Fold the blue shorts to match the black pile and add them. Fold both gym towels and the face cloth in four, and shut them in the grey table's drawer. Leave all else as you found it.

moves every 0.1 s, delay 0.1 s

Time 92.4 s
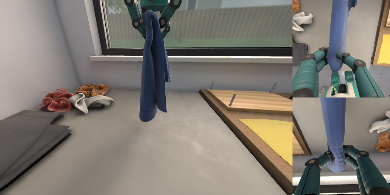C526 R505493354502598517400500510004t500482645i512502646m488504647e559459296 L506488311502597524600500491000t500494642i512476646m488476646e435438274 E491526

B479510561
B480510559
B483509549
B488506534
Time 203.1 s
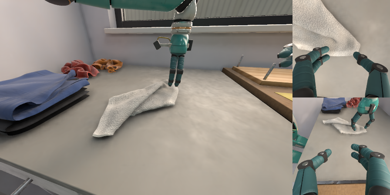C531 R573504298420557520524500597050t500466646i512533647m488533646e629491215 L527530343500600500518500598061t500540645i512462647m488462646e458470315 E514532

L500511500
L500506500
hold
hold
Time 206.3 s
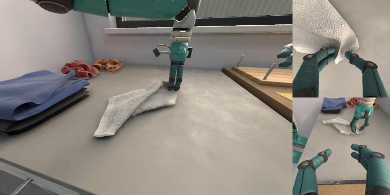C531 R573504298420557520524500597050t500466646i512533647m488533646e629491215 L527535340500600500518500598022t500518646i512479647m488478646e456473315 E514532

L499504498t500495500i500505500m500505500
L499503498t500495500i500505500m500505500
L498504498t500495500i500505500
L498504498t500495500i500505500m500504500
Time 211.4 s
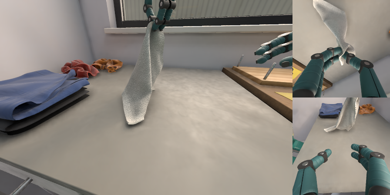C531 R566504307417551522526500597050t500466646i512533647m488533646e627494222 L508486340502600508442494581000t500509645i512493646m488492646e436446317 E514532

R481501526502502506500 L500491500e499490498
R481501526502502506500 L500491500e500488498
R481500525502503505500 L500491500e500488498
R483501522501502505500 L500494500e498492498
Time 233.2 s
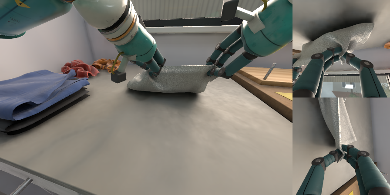C531 R543514316486577562529443577000t500494646i512504647m488504648e617440256 L504515325536562570416488554000t500509645i512494646m488492646e412486307 E514532

R498510488502501498500 L496509491e499502499
R497512486503501497500 L496511489e501486505
R496513484503501496500 L496510488499500501500e504474510
R497512484503501497500 L496507493e503480508
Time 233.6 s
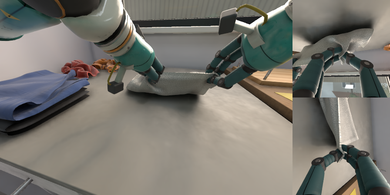C531 R542518311490574566528438574000t500494646i512504647m488504648e616444258 L503519321536562570416488554000t500509645i512494646m488492646e412486308 E514532

R497511486502501498500 L497504497
R498506491501501498500
hold
R500502498
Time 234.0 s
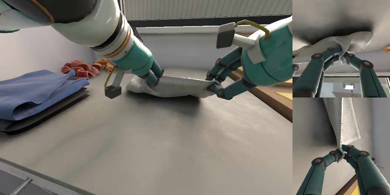C531 R541521307494572569527435571000t500494646i512504647m488504648e614449262 L502520319536563569416489554000t500509645i512494646m488492646e413481310 E514532

hold
hold
R500502497 Li500522488
R500503496500500500500 Lt500481489i500513493m500513493
R500504496e499501501 Lt500501497i500495499m500496499
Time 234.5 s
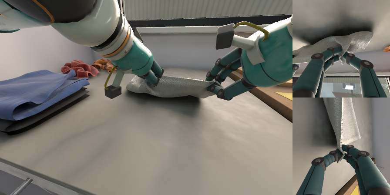C531 R541521307494572569527435571000t500494646i512504647m488504648e613449262 L502520319536563569416489554000t500509645i512494646m488492646e413481310 E514532

R500505495501500499500 L498500500t500516501i500482501m500484501
R499505495501500498500 Lt500519501i500480501m500482501
R498506494501500498500 L499500499t500519502i500482501m500483501
R498505496501500498500e490496509 L500499499501501501500t500508500i500492500m500492500
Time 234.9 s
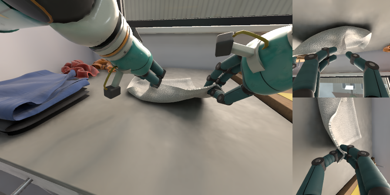C531 R541523305496571570526433570000t500494646i512504647m488504648e612450263 L502520319536563569416488554028t500523645i512478646m488478646e412481310 E514532

R498505496e484484512 Lt500501500i500498500m500498500
R498502498501501499500e483479513 Li500501500
R499502498e483480511 Lm500502500
Re490486506
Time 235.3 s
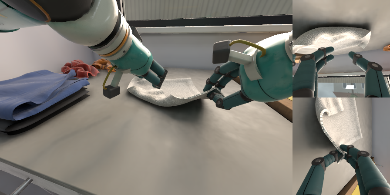C531 R540524304498570571525431568000t500494646i512504647m488504648e607446268 L502520319536562569417487554037t500527645i512474647m488473646e413481310 E514532

L500500500
hold
hold
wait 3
R499501499500500499500e492493505 L499499499
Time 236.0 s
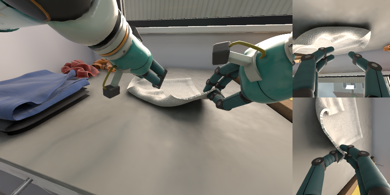C531 R540525304498570571525432568000t500494646i512504647m488504648e604443269 L502520319536562569417487554035t500527645i512474647m488475646e413481310 E514532

R499502498e484487508 L499499497
Re489491505 L499499498
hold
hold
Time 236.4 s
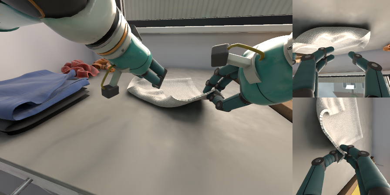C531 R540525303499570571525431568000t500494646i512504647m488504648e601439271 L501519318536562569417487554035t500527645i512474647m488475646e413480310 E514532

hold
hold
L499497501499501502500e499500500
L498494502498502505500e498497500
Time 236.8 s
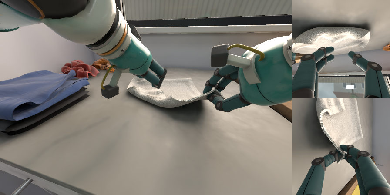C531 R540525303499570571525431568000t500494646i512504647m488504648e601439271 L501519318536563569417487554035t500527645i512474647m488475646e413480310 E514532

R500500500501500500500 L497491504498504508500e496494501
L496487506498506510500
L496486508497508512500
L496484509496510513500
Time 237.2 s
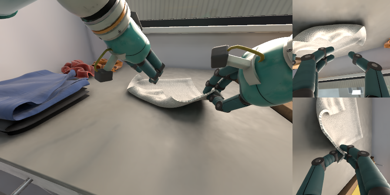C531 R540525303499570572525431568000t500494646i512504647m488504648e601440271 L500515320532569565423479561035t500527645i512474647m488475646e411477310 E514532

L497486508494510514500
L499487509493511513500
L501489509492512512500
L502490509492512511500
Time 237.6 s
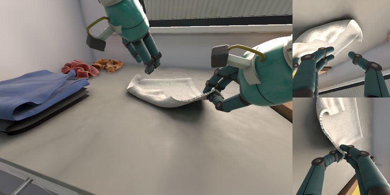C531 R540525303499570572525431568000t500494646i512504647m488504648e600440271 L499509324527580554439471574035t500527645i512474647m488475646e411466312 E514532

L504491508492512511500
L505492508491513510500
L505493507491513510500
L506494507492513510500
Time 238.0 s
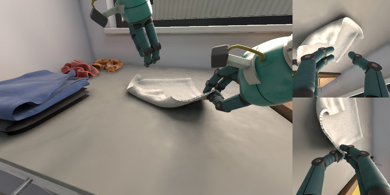C531 R540525303499570572525431568000t500494646i512504647m488504648e600440271 L500506327522590538459473587035t500527645i512474647m488475646e412459313 E514532

L507494507492513509500e515489505
L507494508492513509500e517489505
L507495508492513509500e520492505
L508495507492513509500e521489504
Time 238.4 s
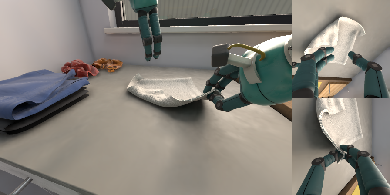C531 R540525303499570572525431568000t500494646i512504647m488504648e601439271 L503503330515596524480480596035t500527645i512474647m488475646e418454315 E514532

L508496507492514509500e523490504
L509496508492514509500
L509499507491513509500
L510498507491513509500
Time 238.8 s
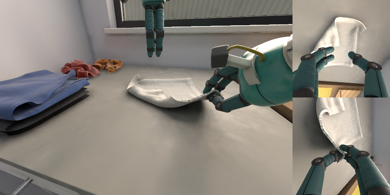C531 R540525303499570572525431568000t500494646i512504647m488504648e600440271 L507502333505599509502491600035t500527645i512474647m488475646e428451317 E514532

L510499507491513509500
L511500508490513508500
L511502507489513507500
L511503507489512506500
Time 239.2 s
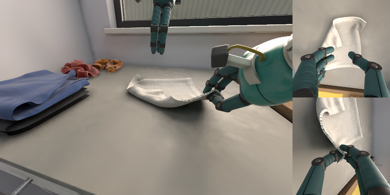C531 R540525303499570572525431568000t500494646i512504647m488504648e600440271 L511502335493600495522507597035t500527645i512474647m488475646e441450318 E514532

L512504506488512505500e536498496
L512505506487512505500e538496493
L512506506487512504500e542498491
L512507506487511503500
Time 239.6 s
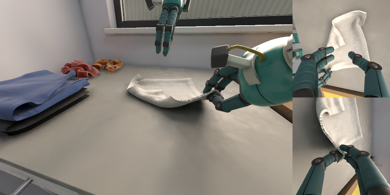C531 R540525303499570572525431568000t500494646i512504647m488504648e600440271 L516504337483596478537527589035t500527645i512474647m488475646e457450316 E514532

L511505506489509502500
L509506504490507502500
L506506502492505502500
L504504501496503501500
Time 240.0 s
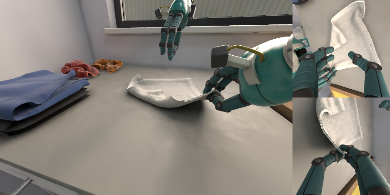C531 R540525303499570572525431568000t500494646i512504647m488504648e600440271 L520506339476591465547542577035t500527645i512474647m488475646e477453309 E514532

L502500501499502500500e527503483
Le513501491
hold
hold
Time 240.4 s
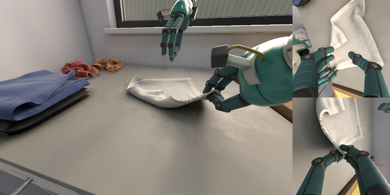C531 R540525303499570572525431568000t500494646i512504647m488504648e600440271 L520506339475590464549544575035t500527645i512474647m488475646e489455301 E514532

L500503501502500499500t500503500i500498500m500497500e479498515
L497505499503500498500t500507500i500493500m500493500e457495527
L493506496505501497500
L491511492506501496500i500495500
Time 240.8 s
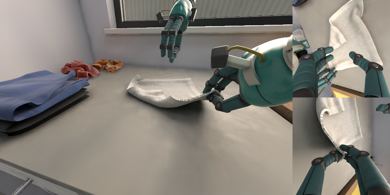C531 R540525303498570572525431568000t500494646i512504647m488504648e600440271 L520508339476591467550541576043t500530645i512471647m488471647e481454307 E514532

L492512491507501494500
L491516491508501493500
L490518491509501493500
L491519491508501493500
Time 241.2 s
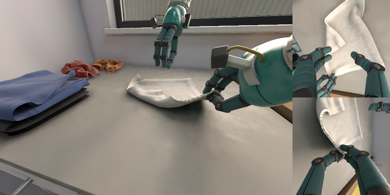C531 R540525303499570572525431568000t500494646i512504647m488504648e600440271 L516514336483596478554527580049t500533645i512468647m488468646e460454315 E514532

L493520492507501494500
L495520493507501495500
L495521494507501495500
L496521495506501495500
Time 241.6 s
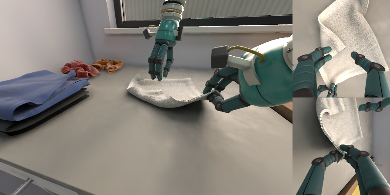C531 R540525303499570572525431568000t500494646i512504647m488504648e600440271 L513523333492599490557513581049t500533645i512468647m488468646e448457317 E514532

L497520496504501496500
L498517497503501498500
L499513498503501499500
L500510499502501499500
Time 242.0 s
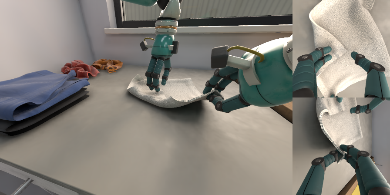C531 R540525303499570572525431568000t500494646i512504647m488504648e601440271 L512531331496600496558506581049t500533645i512468647m488468646e442460318 E514532

L500506500
hold
L500500500
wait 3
L500501500
L500502500
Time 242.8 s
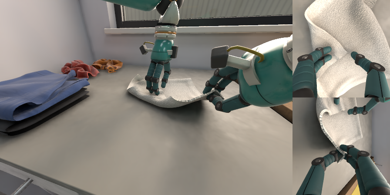C531 R540525303499570572525431568000t500494646i512504647m488504648e600440271 L512533331497600497559504581049t500533645i512468647m488468646e441462318 E514532

L500502500
L500503500
L500503500
L500504500
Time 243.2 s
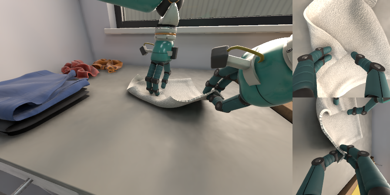C531 R540525303499570572525431568000t500494646i512504647m488504648e600440271 L512534331497600497559504581049t500533645i512468647m488468646e441462318 E514532

L500504500
L500500500
hold
hold
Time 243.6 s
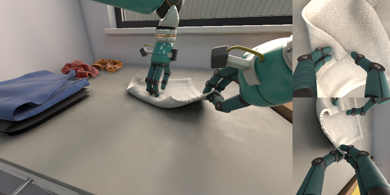C531 R540525303499570572525431568000t500494646i512504647m488504648e600440271 L512534331497600497559504581049t500533645i512468646m488468646e442463318 E514532

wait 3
Lt500499500
L499500499t500495500i500505500m500505500
L498501498
L498501497t500495500
L498501498t500495500i500505500m500505500
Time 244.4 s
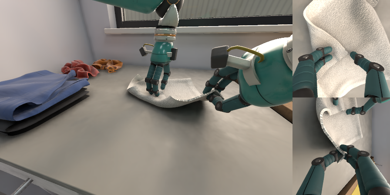C531 R540525303499570572525431568000t500494646i512504647m488504648e600440271 L512534331497600497559504581043t500530645i512470646m488470646e441462317 E514532

L498501498t500495500i500505500m500504500
L498501498t500495500m500504500
L498501498t500495500i500505500m500504500
L498501497t500495500i500505500m500504500
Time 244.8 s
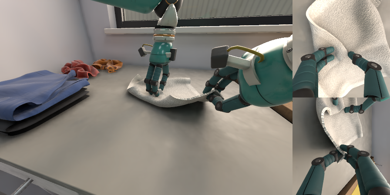C531 R540525303499570572525431568000t500494646i512504647m488504648e600440271 L511534330497600497559504581033t500525645i512475646m488475646e440462318 E514532

L498501497t500495500m500504500
L498501498t500495500i500504500m500504500
L498501498t500495500i500504500m500503501
L498501498t500495500i500504501m500503501
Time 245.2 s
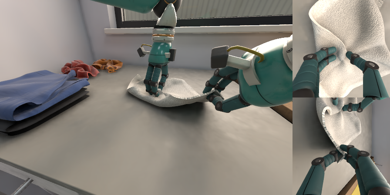C531 R540525303499570572525431568000t500494646i512504647m488504648e600440271 L510534328497600497559504581023t500520645i512480646m488480646e439462318 E514532

L498501498t500495500i500504501m500504501
L498501498t500495500i500504500m500504500
L498501497t500495500i500505500m500505500
L498501497t500495500i500505500m500505500
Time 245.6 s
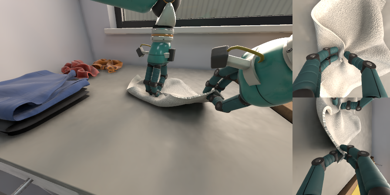C531 R540525303499570572525431568000t500494646i512504647m488504648e600440271 L510534328497600497559504581013t500515646i512485647m488484647e438462318 E514532

L498501498t500494500i500505500m500504500
L498501498t500494500i500505500m500504500
Lt500494499i500505500m500505500
Lt500493499i500505500
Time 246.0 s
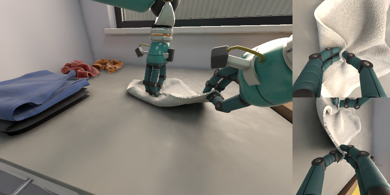C531 R540525303499570572525431568000t500494646i512504647m488504648e600440271 L509534327497600497559504581004t500510646i512489647m488489646e437462318 E514532

Lt500498499i500506500m500505500
L500502500i500507499m500506500
Li500502498m500507499
Li500501498m500507499
Li500501499m500505499
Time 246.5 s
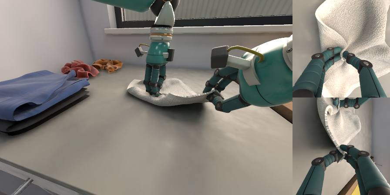C531 R540525303499570572525431568000t500494646i512504647m488504648e600440271 L509534326497600497559504581002t500511647i512492647m488493648e437462318 E514532

Lt500485493i500512496m500511495
Lt500474485i500521490m500519489
Lt500466477i500528485m500526484
hold
Lt500467479i500525486
Lt500468479
L500499499
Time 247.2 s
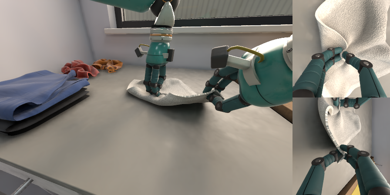C531 R540525303499570572525431568000t500494646i512504647m488504648e600440271 L509534326497600497559504581000t500509646i512494646m488494647e437462318 E514532

L499497499
L497493498
L496489498
L495486498
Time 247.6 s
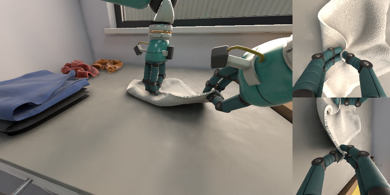C531 R540525303499570572525431568000t500494646i512504647m488504648e600440271 L508532326497600497559504581000t500509646i512494646m488494647e436461317 E514532

L495486497
L496488497
L498491498
L499495499
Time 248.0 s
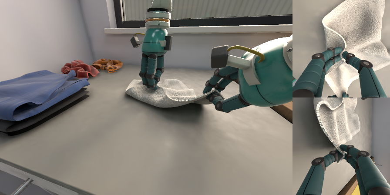C531 R540525303499570572525431568000t500494646i512504647m488504648e600440271 L506527325497600497559504581000t500509646i512494646m488494647e434458317 E514532

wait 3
Lm500525486
L499500500t500473484i500520490m500521489
L498499500t500479489i500515493m500516492
L497498500t500485493i500511496m500511495
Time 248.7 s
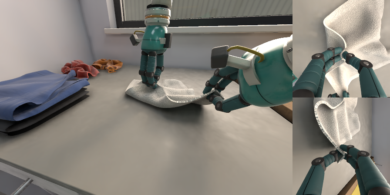C531 R540525303499570572525431568000t500494646i512504647m488504648e600440271 L506526324497600497559504581000t500509646i512494646m488494647e433457317 E514532

L496498500t500488495i500508497m500509496
L496498501t500490496i500507497m500507497
L495497501t500492497i500505498m500506498
L495497500t500493497m500505498
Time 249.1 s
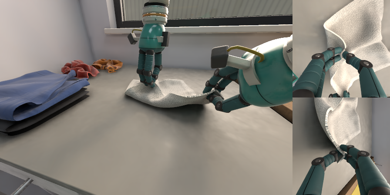C531 R540525303499570572525431568000t500494646i512504647m488504648e600440271 L504525325497600497559504581000t500510646i512494647m488494647e432457317 E514532

L495497500i500504498
L495497500t500494498i500504499
L495497500m500504499
L495497500i500503499
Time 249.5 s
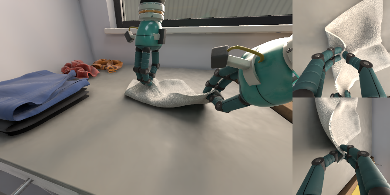C531 R540525303499570572525431568000t500494646i512504647m488504648e600440271 L502523325497600497559504581000t500510646i512493647m488493647e430456317 E514532

L495497500t500495498
L495497500
L495497501
L495497501
